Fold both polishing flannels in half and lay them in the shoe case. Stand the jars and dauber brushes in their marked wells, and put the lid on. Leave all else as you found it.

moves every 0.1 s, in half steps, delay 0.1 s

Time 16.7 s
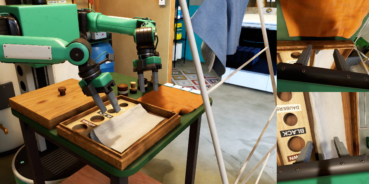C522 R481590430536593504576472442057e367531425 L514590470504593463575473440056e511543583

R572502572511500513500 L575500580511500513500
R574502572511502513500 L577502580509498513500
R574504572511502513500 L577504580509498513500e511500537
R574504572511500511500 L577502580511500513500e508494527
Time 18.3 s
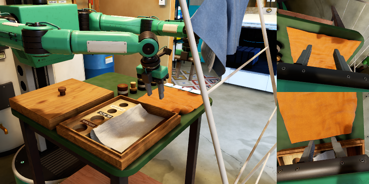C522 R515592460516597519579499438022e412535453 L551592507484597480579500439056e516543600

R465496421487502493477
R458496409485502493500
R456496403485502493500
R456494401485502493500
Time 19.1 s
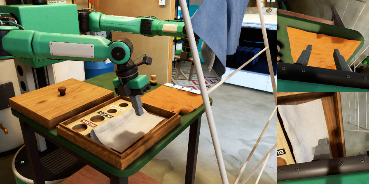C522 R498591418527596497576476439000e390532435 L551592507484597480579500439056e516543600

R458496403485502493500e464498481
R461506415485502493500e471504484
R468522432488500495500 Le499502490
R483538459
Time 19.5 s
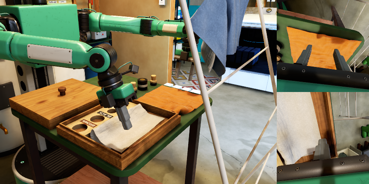C522 R491593401531594487574468441000e383531431 L551593507484597480579500439056e516543601

R491550483498500498500 L498494500500500500500
R496550496 L498500502
R498534500
R498516502
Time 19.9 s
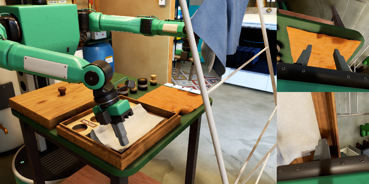C522 R489603397532594486573466441000e382536431 L551592507484597480579500439056e516543600

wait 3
R498498502
hold
R499498506
hold
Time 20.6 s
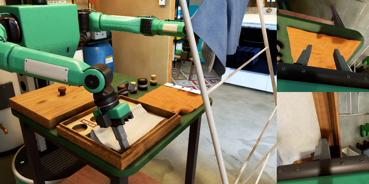C522 R489604397532594486573466441000e382537431 L551592507484597480579500439056e516543600

R498496502
hold
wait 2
R498500502
R500500502
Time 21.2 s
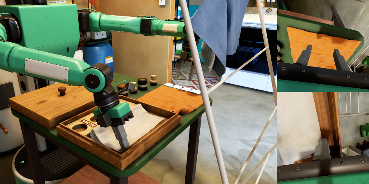C522 R489604397532594486573466441000e382537431 L551592507484597480579500439056e516543600

R500502500
hold
R498500500
R498500502
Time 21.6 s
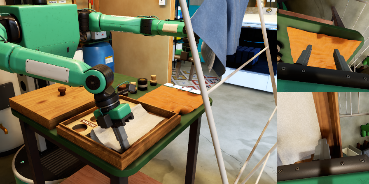C522 R490605397532594486573466441000e383538431 L551592507484597480579500439056e516543600

R500502502
R498502502
R490502503
R482504506
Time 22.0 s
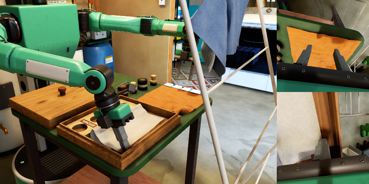C522 R490605397532594486573466441000e383538431 L551592507484597480579500439056e516542600

R478504506
R479506508
R479508508
R477508508
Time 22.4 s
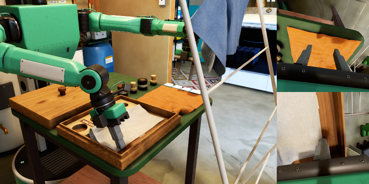C522 R486605398533593486573465441000e379537429 L551592507484597480579500439056e516543600

R477510508
R476510506
R482510506500500502500
hold
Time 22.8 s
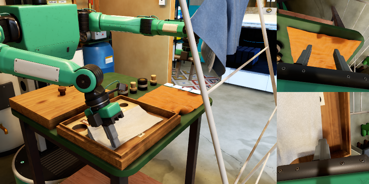C522 R482605400533593485573465442000e373537427 L551592507484597480579500439056e516543600

hold
hold
R496490500
R496476502
R501448508502502502500
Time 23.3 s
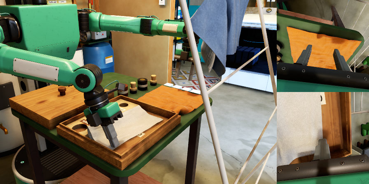C522 R482604399532594485573466441000e373535427 L551592507484597480579501439056e516543600

R508428519504502502540
R524442550508500503540
R541472577513498507540
R550492590515498507524
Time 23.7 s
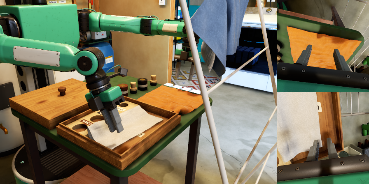C522 R484593405531594489573469440032e375531428 L551592507484597480579500439056e516542600

R550500592515498507500
R548504594515498507500
R550502594515498507500
R550500594515498507500
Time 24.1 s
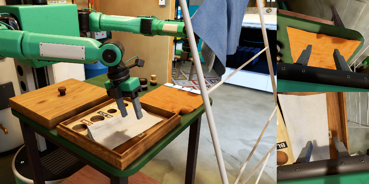C522 R496593424525597500576480438056e388532434 L551592507484597480579500439056e516543600

R550500592515498507500
R548500592515498507500
R548502590515498507500
R543502585512498505500
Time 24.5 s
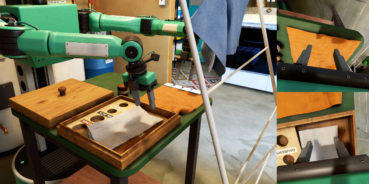C522 R508593447519597512578493438056e406534447 L551592507484597480579500439056e516542600

R539500577512500505500
R527498556508500503500
R517498535504498502500
R505498514502500500500
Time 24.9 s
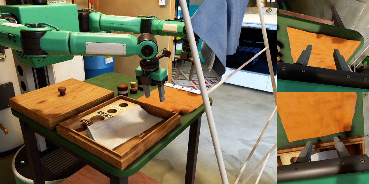C522 R516594461515597519578500438056e413536454 L551592507484597480579500439056e516542600

hold
hold
R496498500
hold
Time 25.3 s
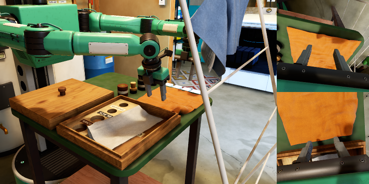C522 R517594463515597520578501438056e415536456 L551592507484597480579500439056e516542600

hold
R496498498
hold
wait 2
R498512504 L496514496
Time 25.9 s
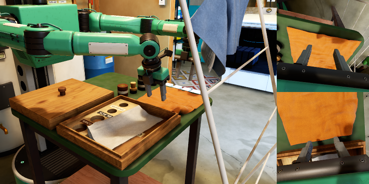C522 R517594463515597520578501438056e415536456 L551592507484597480579500439056e516543600

R501526508500498500500 L495530490
R507540509 L493546487500502500500
R509546511 L493552485
R507542513500500498500 L493546487
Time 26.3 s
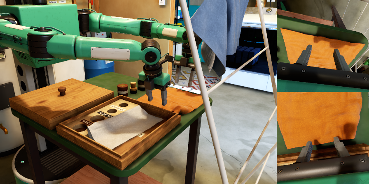C522 R519601464515597521579501439056e416539457 L551600505484597480579501438056e515546598

R503528508 L495532490
R498512504 L496516496500502498500
hold
hold
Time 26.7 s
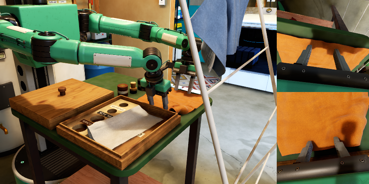C522 R520606466516597521579500438056e417543460 L550607503484597480578500438056e514550596

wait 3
R498500500 L498498498
R498502502 L496502498
R496506502 L496504498
R496506502 L496506498
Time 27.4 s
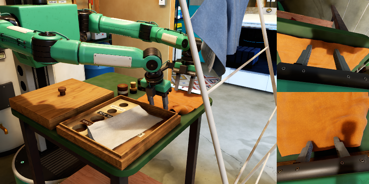C522 R520607466516597521579500438056e418543460 L550607503484597480578500438056e514550596

R496506502 L496504498
R498506502500498500500 L496504498
L496506498
L496506498
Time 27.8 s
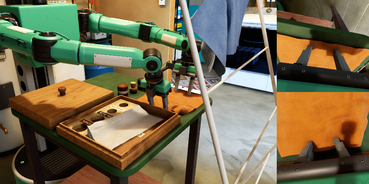C522 R520607466516597521579500439056e418544461 L550608503484597480578500438056e514550596

hold
L496506498500500502500
R498508502500500500490 L496506500500500502490
R498508504500500500490 L496506500500500500490
R498506504500500498490 L498506502500500500490
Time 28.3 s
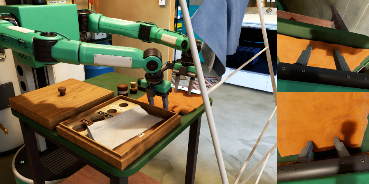C522 R520607466515597521579501439046e419544461 L550608503485597480578499438047e514551596

R500506502500500498490 L498506502500500502490
R500506502500500500490 L500508502500500502490
R500506502500500500490 L500508504500500500490
R500506504500500498490 L500508504502500500490
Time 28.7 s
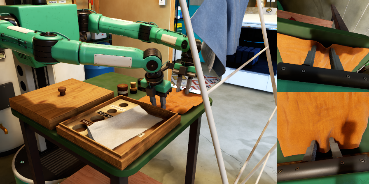C522 R520607466515597521579500439034e419544461 L550608503484596479578500438034e514551596

R500504504500500498490 L501508506502500500490
R500504504500500500490 L500508504502500500490
R500504502500500500491 L498508504500500500491
R500504502500500500493 L498508504500500500492
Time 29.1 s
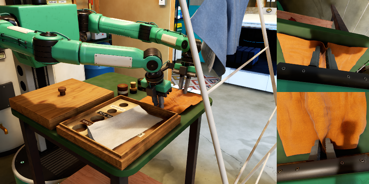C522 R521607467516597520579500439008e419544462 L550608503484597479578499438010e514551596

L498508504502500500495
R498504502500500500495
hold
hold
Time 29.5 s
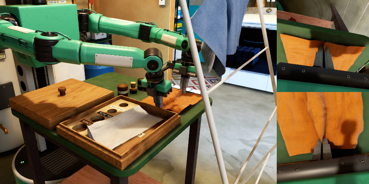C522 R521607467515597520579500439002e419544462 L550608503484597479578499438003e514551596

hold
R498488502 L498492504
R498470502 L498472504
R498438502 L498440500
R494412501 L496412500500500500500
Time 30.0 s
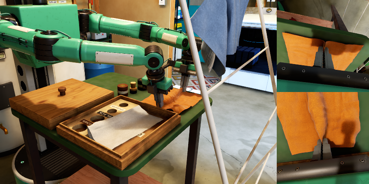C522 R521604467515597520579501439002e419542461 L551604503484597480578500438003e514550597

R492396501 L494396501
R494394501 L496392500e501448486
R496394500 L498394498e498442482
R496396496502500498500 L496396494
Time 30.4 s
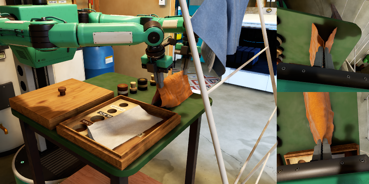C522 R521581467515597520579500439002e418531460 L551582503484597480578500438003e515540596

R486406477498500494500 L484406475498500496500
R472424450493500491500 L474424450493500491500
R462458425491500487500 L464458425491500487500
R456490407489500485500 L456490409489500485500
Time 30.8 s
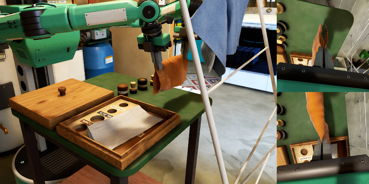C522 R517563460520596517579494439002e414521457 L547564496489596476578494438003e514531592

R454506402487500483500 L456506403487500483500e483500447
R454508404487500483500 L456508405487500483500
R452506406487498483500 L454506406487500483500
R452506406485500483500 L454508406485500483500
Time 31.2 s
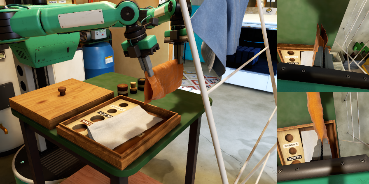C522 R507564436534594507577476441002e394522439 L536566472501594466576477439003e509530578

R454506404485500483500 L456508405484498481500
R454506406487500483500 L456506407486498481500e467504439
R454504406487500483500e439514467 L454506408487500483500e460502433
R454504408487500483500e442514473 L456506407487500483500e460502431
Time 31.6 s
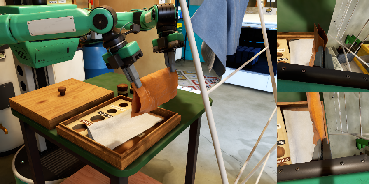C522 R498566417544590498574463444002e382524432 L528567453512590458573463443003e505531569

R459504413487500483500e448516476 L459504413487500483500
R461506423487500485500 L464504425489500485500
R473502444491500489500 L475504446491500489500
R483498465494500495500 L485502467493500493500
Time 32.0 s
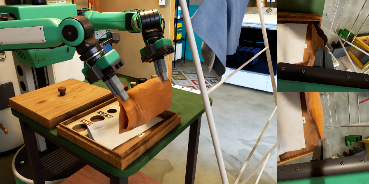C522 R489568398554583490568449448002e369527426 L519569434522584450568450446003e496531556

R493498487 L493500489
R498496500498500498500
hold
hold
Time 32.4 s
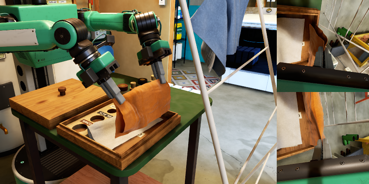C522 R488567395556582488567447449002e366528425 L518569431523582448567448447003e493532552

hold
hold
R500498504 L501496506
R502498506 L503496508
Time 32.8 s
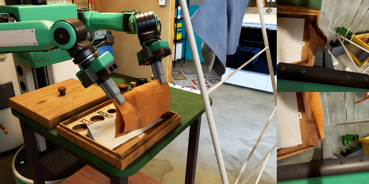C522 R488567395556582488567447449002e366528425 L518569431523582448567448447003e493532552

hold
L501498506
hold
hold
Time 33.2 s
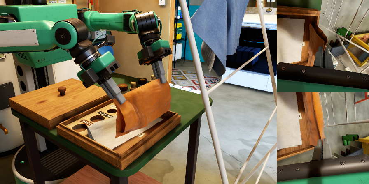C522 R488568395556582488567447449002e366528425 L518569432523582448567448447003e493532553

hold
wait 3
R498510504 L498510504
R496526504 L496526504
R496544504 L497542506498498500500
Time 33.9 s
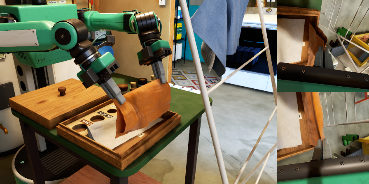C522 R488569395556582488567447449002e366528425 L518570432523582448567448447003e493532553

R492554505500500500500 L495552506498498498500
R485556511500500502500 L485556513
R475552518502500502500 L476552520502500500500e509522511
R468546527502500502500 L470546529502500504500
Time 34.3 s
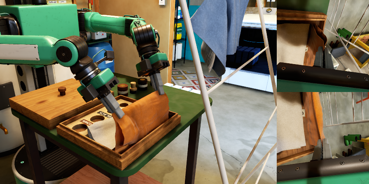C522 R487580396556582489568447449002e364533424 L516581433524582448567447448003e495538555

R462542531502500504500 L464540531502500504500
R462538531502498504500 L463540533502500504500
R461540533502498504500e473506494 L461540533502500504500
R461540533502500504500 L463542533504500504500
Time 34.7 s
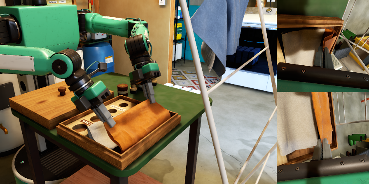C522 R479590402554584491569450448002e357537422 L509591439522583449568450447003e499542560

R462536531502500504500 L464538531
R470532525502500504500 L472530524502500502500
R481520518 L479520518
R491508511 L489508511500500502500
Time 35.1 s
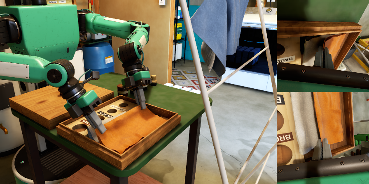C522 R471599408551585492570453447002e350539421 L501599445520585451569452446003e501546564

hold
L500498504
hold
R498498502500500500520 L500498502500500500519
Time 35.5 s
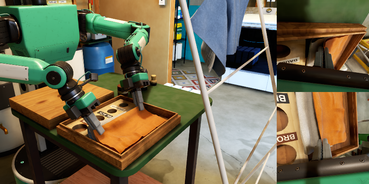C522 R470600409551586492571453447002e349539421 L500601446520585451570453446003e502547565

R498496502 L500496502
R498492504 L498492504
R495480508502500502500 L493482509502500502500
R487466517504500504540 L487468515504500504518
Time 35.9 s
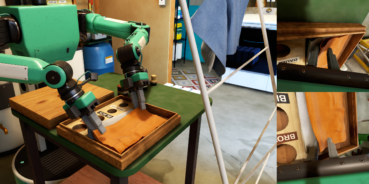C522 R470599409551586493571453447022e349539421 L500600446520585451570453446022e502547565

R481446534505500508540 L480448528505500508500
R478436554505500514522 L480436546507500509500e516466523
R493454581505502516500 L500450572511500507500e526468546
R511482601504502518500 L524474594513498507500e534480565
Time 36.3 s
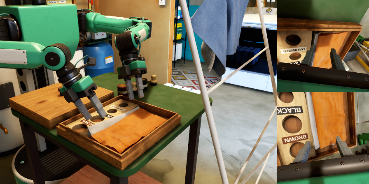C522 R466588418545589496574461445065e347534421 L496589454515588456572459444040e504542568

R519498609504502518500 L537492603513498507500
R521500611504504518500e565480513 L539496603512500505500
R519498611503504516500 L537494603512500505500
R517500611501502516500 L535496605512498505500
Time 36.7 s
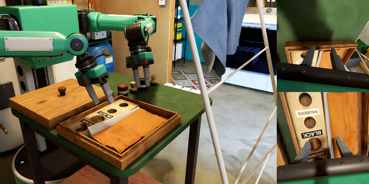C522 R470588441532595497577472442065e358529423 L504587475512593464574467441040e512538585

R517502609502502518500 L537498603512498505500
R521500609504502518500 L539494603512500505500
R521500611503502516500 L537494603512500505500
R519500611501504516500 L537496603512498505500
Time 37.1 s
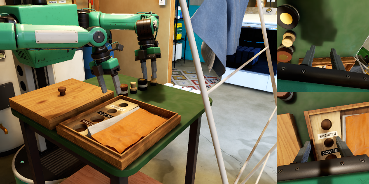C522 R474588465520598498579483440065e375526428 L513586498509596473575475439040e517537603

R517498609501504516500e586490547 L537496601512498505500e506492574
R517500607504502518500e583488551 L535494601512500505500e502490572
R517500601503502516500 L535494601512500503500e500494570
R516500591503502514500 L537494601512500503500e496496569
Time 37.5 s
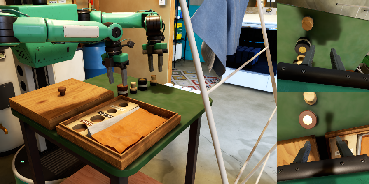C522 R479589491505600500578495438065e397523441 L522586523506598482577484438040e517536625

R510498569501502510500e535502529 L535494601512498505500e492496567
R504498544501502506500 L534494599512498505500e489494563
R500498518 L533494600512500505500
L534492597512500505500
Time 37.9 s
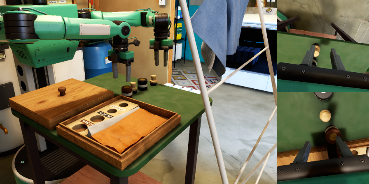C522 R481589502500600500578500437065e405523447 L530585542503599490577492437040e516535638

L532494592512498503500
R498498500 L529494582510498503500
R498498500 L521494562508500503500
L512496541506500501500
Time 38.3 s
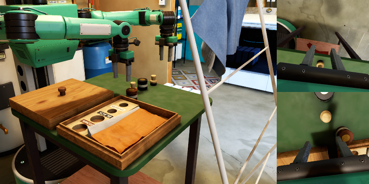C522 R481589502500600500578500437065e405523447 L537584563500600499578500437040e512535652

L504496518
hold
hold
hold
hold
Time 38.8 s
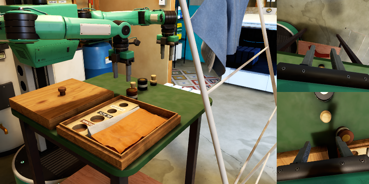C522 R481589502500600500578500437065e405523447 L538584565500600500578500437040e511535654

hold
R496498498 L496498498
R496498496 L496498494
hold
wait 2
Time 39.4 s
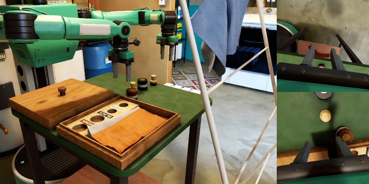C522 R481589502500600500578500437065e405523447 L538584565500600500578500437040e511535653

R507502487
R520506472 L496496500
R534510455
R544514448
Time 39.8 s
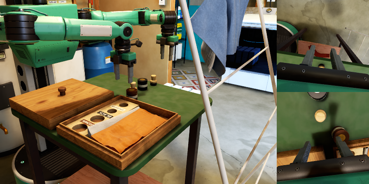C522 R484590498500600500578500437065e405524447 L538584565500600500578500437040e511535653

R536528455
R524542470
R511542485
R502534496500500500460
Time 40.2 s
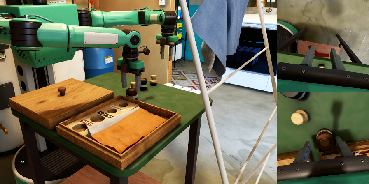C522 R492598489500600500578500437065e408530449 L538584565500600500578500437040e511535653

R496518498500500500460
R496504500500500500460
R496498500500500500490
R496498500500500500490
R496498500500500498490
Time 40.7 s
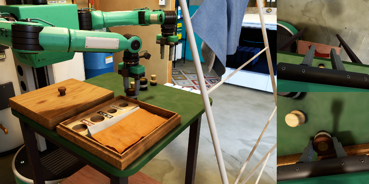C522 R492601489499600500578501437047e408531449 L538584565500600500578500437040e511535653

hold
R498498500500500500500
hold
hold
